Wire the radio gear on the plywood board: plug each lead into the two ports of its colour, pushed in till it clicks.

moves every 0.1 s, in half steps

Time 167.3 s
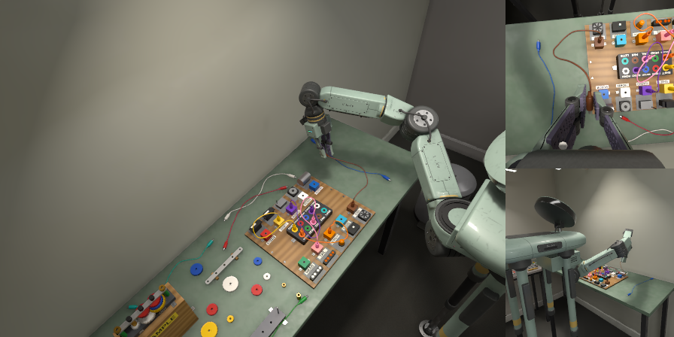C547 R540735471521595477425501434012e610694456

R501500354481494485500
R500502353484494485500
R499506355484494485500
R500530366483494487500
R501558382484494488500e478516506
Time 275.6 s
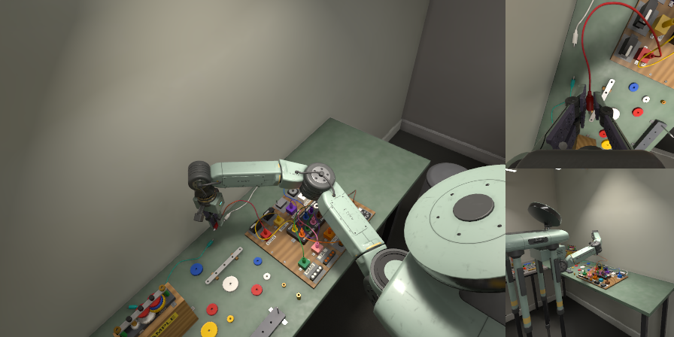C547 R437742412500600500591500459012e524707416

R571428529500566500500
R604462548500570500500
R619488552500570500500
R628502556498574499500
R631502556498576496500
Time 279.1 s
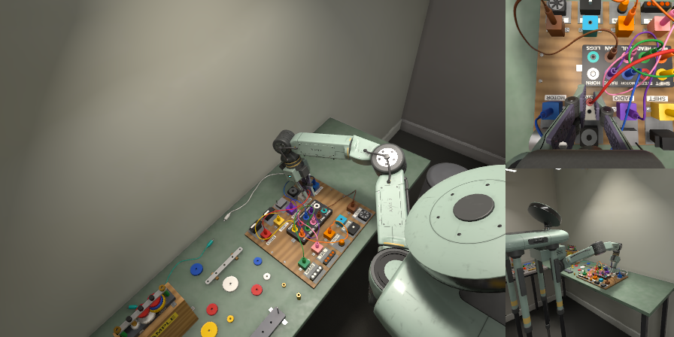C547 R520767451528592474431500427012e578698421

R499498502
R499498502503500502500
R500496500
R501490498502500501494
R502464497500500500494
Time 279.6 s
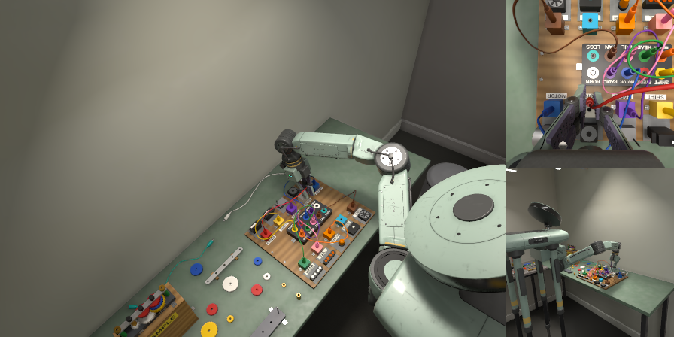C547 R520765451526594476431501427012e581697420

R502436497500500500494e506492495
R497408490500496500500e503482490
R494402475500494500500
R481424440500492500500e503468482
R471462407500492500500e511492493
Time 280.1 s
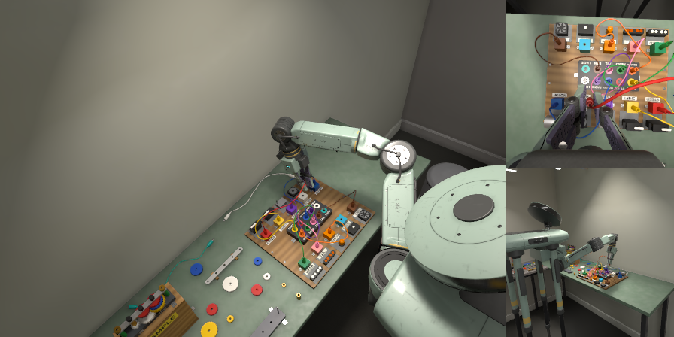C547 R517745443526594478435501424011e582690417

R466494387498490499500e508502499
R466516390497490500500e503524512
R474546416497492500500e501540521
R484572452497494500500
R493576479
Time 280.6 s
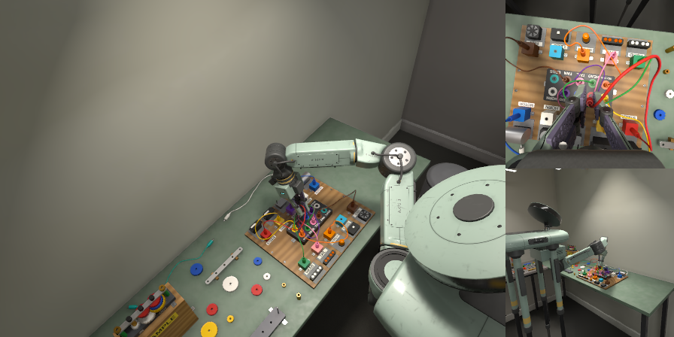C547 R511755423528594479440501420011e583696419

R498562493499498502500
R501532498
R500512500
hold
hold
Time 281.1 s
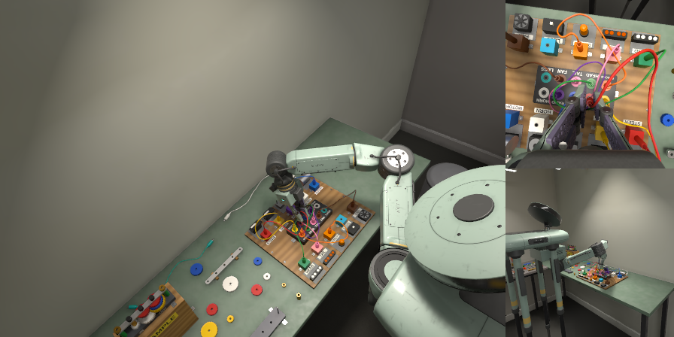C547 R511761422528594479441500420011e583700421

hold
R496504499502498501500
R490510497505498504500
R492520497
R498526499
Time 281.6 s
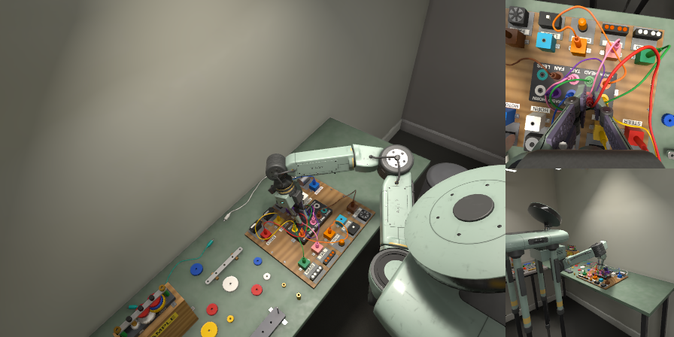C547 R509763422526595482441501419011e583700421

R508520503
R512508507
R517500508
R515500507
R503500500
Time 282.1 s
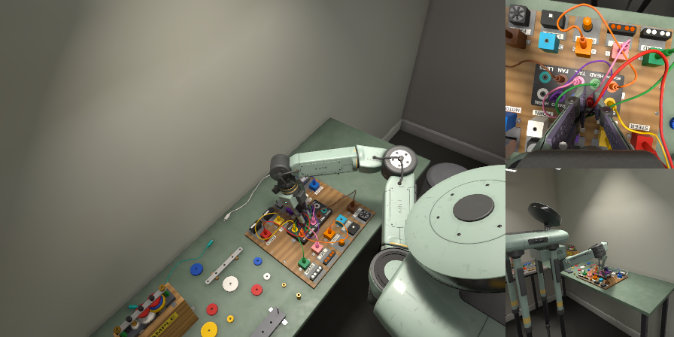C547 R513765423526595482441501419011e586701421

R489498494
R486498495
hold
R500506500
R500512500
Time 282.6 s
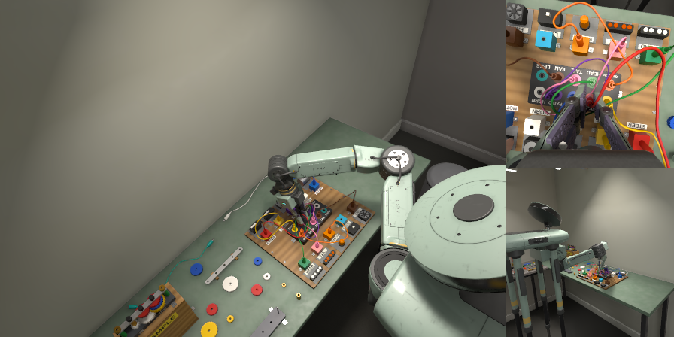C547 R511766422526595482441501419011e584701422

R500510500
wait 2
R500510500
R501516498
R500520500
R503522500
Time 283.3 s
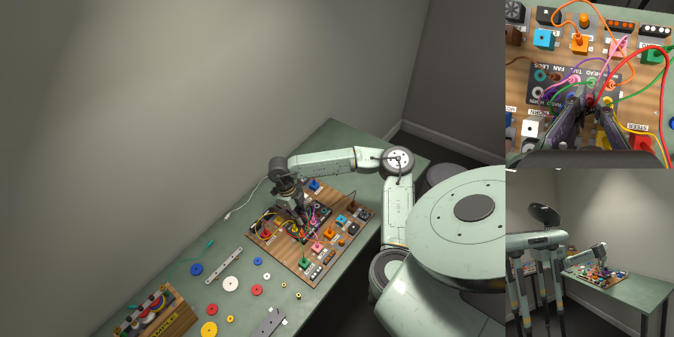C547 R511767422526595482441501419011e584702422

R503526500
R503528500
hold
hold
R501512498
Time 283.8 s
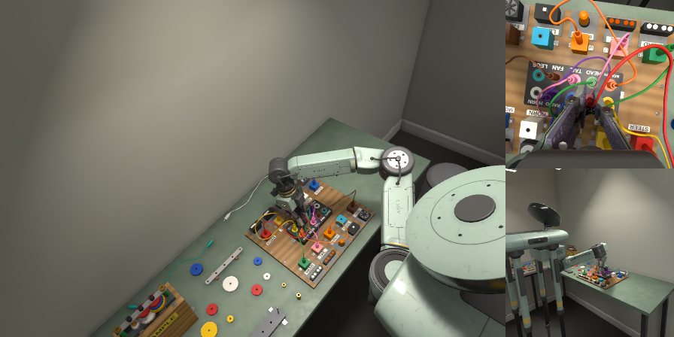C547 R511768422526595482441501419011e584703422

R500504500498500499510
R500502500498500499506
hold
hold
R500494500
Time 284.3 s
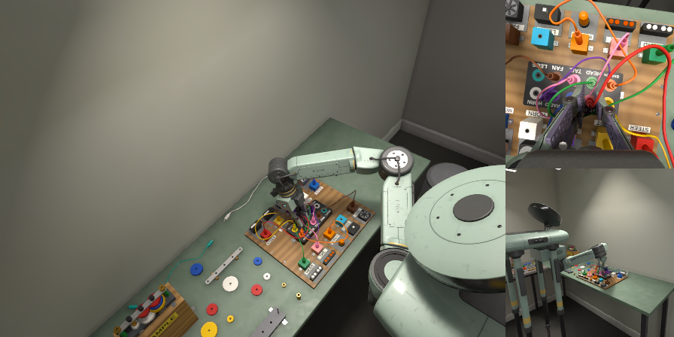C547 R511768422526595481441501419017e584703422

R500462500502502501500
R500422500502506501506
R498386499502518504500
R490374497504532505500
R456384494505542506500e479468488
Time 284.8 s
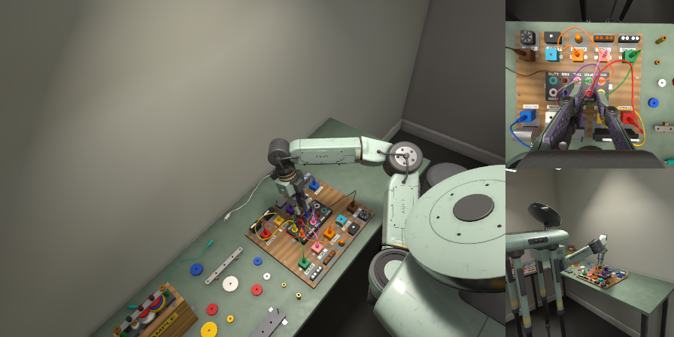C547 R509744422520596480429501430023e586693417

R417410486506544505500e442486506
R383450481506548505500e413504518
R368482478509550505500e401506517
R360498478511552506500e394516516
R356502477511554506500e388512507
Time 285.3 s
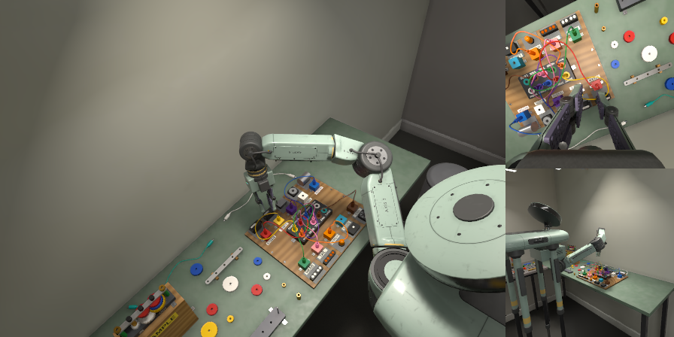C547 R478735417508598482406501466023e565692420

R359506477510554503500e386518500
R356504477513556503500e380508485
R354504476513556503500
R358504478513554503500
R359506477512552501500
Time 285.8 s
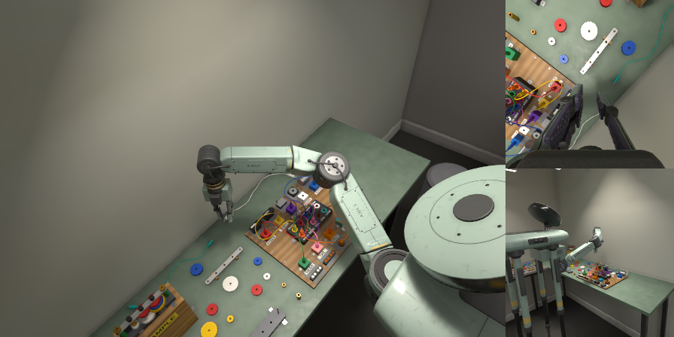C547 R442735411500599490401501513023e534693415

R362514479513550500500
R376546480511550499500
R403582485511546499500
R441610492511542499500
R476616499508534499500
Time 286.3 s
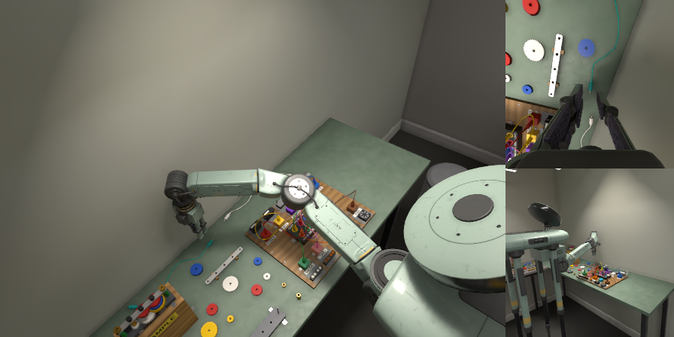C547 R418752407500600499414501551023e508700402

R496602502506522499500
R499576502503510500500
R500540500
R500516500
hold
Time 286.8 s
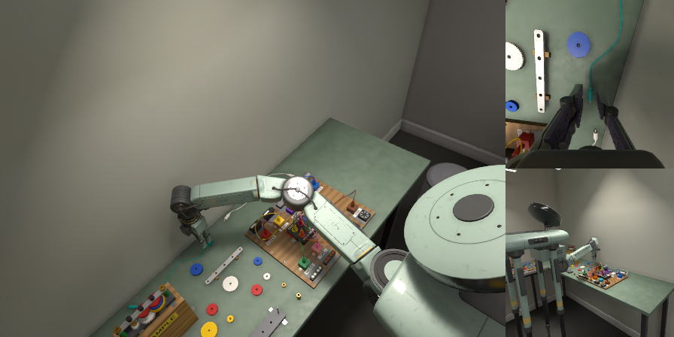C547 R418765407501600500418501557023e508706405

hold
R507532511499502502497
R511562521500502503497
R510572520
R502558507
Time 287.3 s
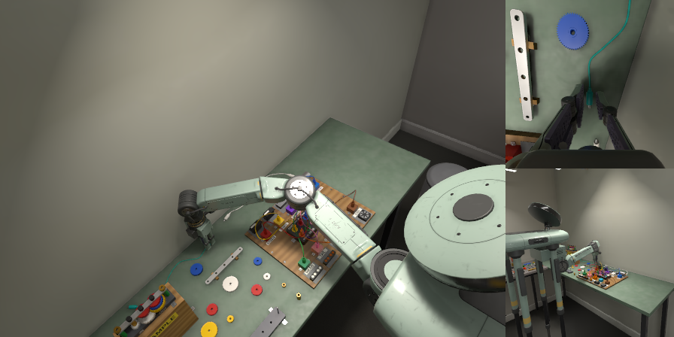C547 R420777411500600500418500558020e510710408

R500532500
hold
hold
R500500500500500500489
hold
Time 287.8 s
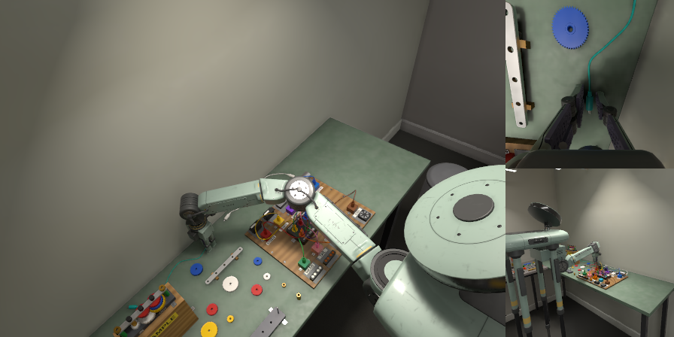C547 R420779411500600500418499558019e510712409

hold
hold
hold
hold
R497464498
R495426494
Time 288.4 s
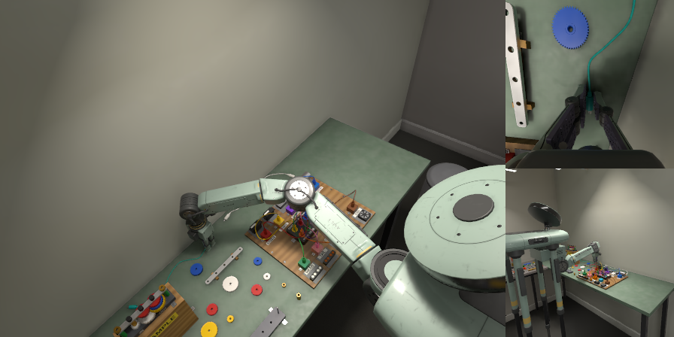C547 R420777411500600500418500558012e510711409

R487390485
R480380474
R467374461
R463380453
R460382451499500502500
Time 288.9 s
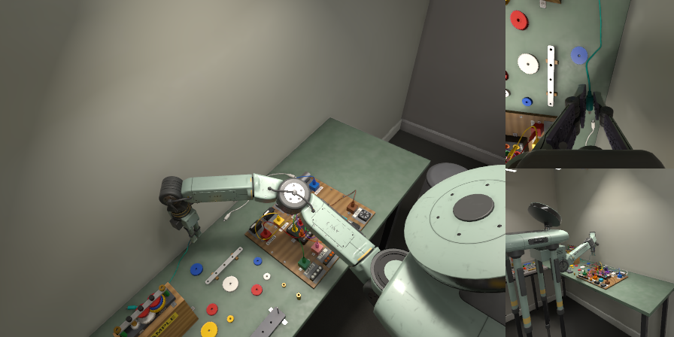C547 R414747403500600500418499558012e503700397

R463384456501500506500
R469384466502500517500
R475384473504500528500
R484384488501502541500e554452529
R489380494496500550500e573470559
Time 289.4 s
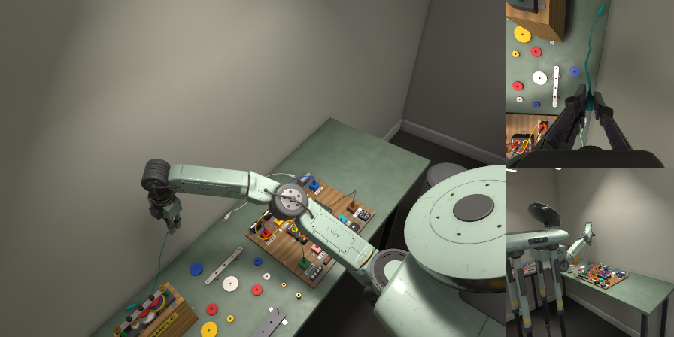C547 R406717394481598501420484558012e502689388

R495376504489500563500e583498589
R497370508483498568500e573530592
R495362514477496568500e560540577
R490358513473494565500e544532551
R487360513473494555500
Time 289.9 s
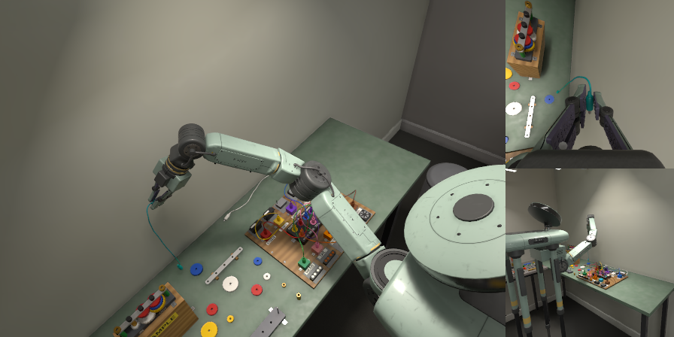C547 R405683396432573487437452561012e518693406

R489358514475494549500
R500362526477494540500
R515372539477494533500
R539394561479494524500
R561424578481492518500
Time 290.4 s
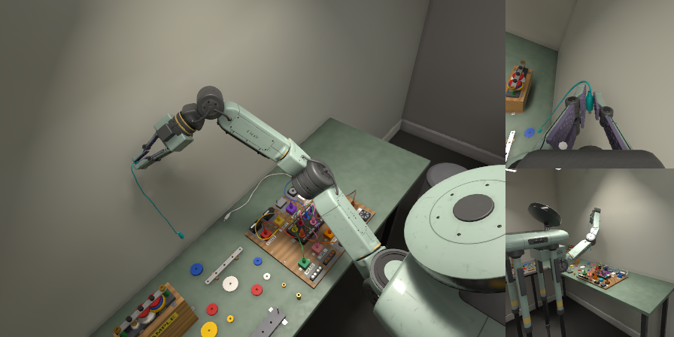C547 R407650404415543471450448569012e520688404

R583458589487494510500
R597482597
R599496594
R602502594503502502500
R602504594506506502500
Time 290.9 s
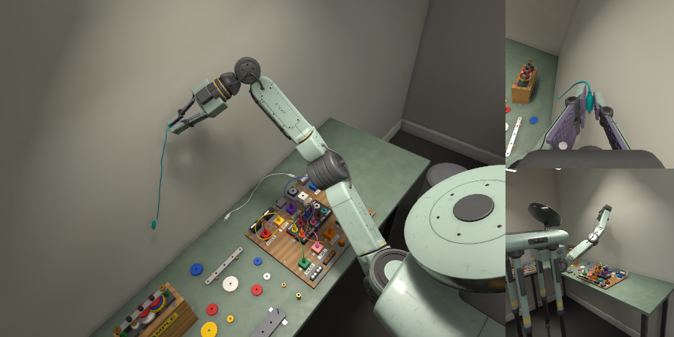C547 R431644428413537467451448570012e533688411

R600504593509508502500
R601500591513508503500e554504519
R604500591516508505500
R603502590519510505500
R603502590525510504500
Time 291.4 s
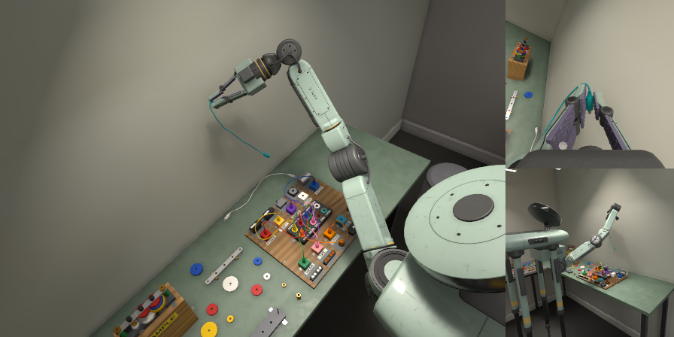C547 R458644451410537478459438567012e549690417

R603502582532508504500
R607500578544504506500
R605502566562496505500
R606500556580488504500
R607500542592482503500
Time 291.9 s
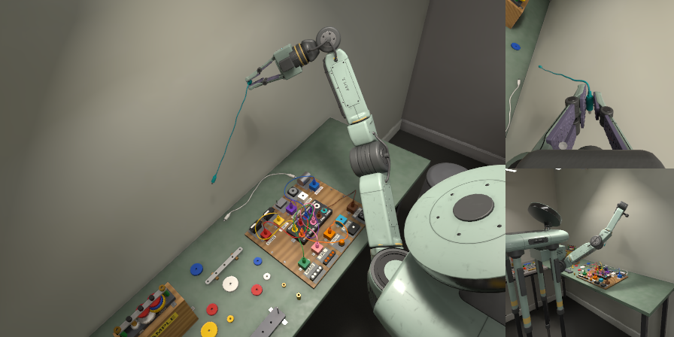C547 R485644470408538495463413532012e564690419

R614500533598478500500
R617500519599478496500
R617500512596482493500
R622500509594484489500
R625502508591488484500
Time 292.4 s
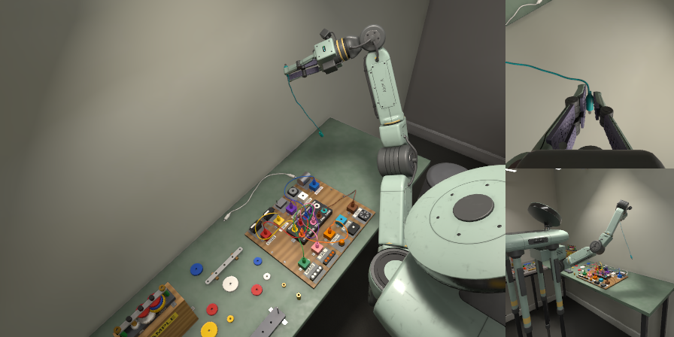C547 R515644476408538513461423450012e586696419

R625500506590490479500
R620500505587492476500
R620500505586492471500
R619500503584494466500
R615502505582498460500
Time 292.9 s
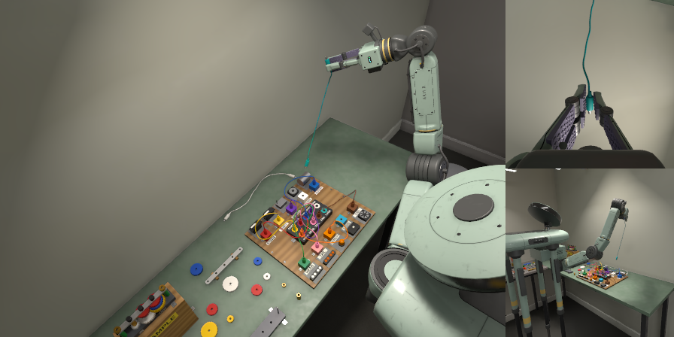C547 R547644477416538538456492410012e606701413

R602504508573500458500
R565502507548502471500
R523500503
hold
hold
